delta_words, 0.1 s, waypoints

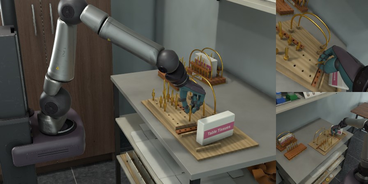R 190 591 1177, 0 100 0, 89 0 46, 5, tips 15 37 124, 24 56 125, 6 57 125, -10 40 61, -21 40 55. Base. Camera 668, 0 41 91, 100 0 0

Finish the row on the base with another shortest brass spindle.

R up 88 away 4 close 5t501508498i499496498m500496498r500500497l500500498 B500500500
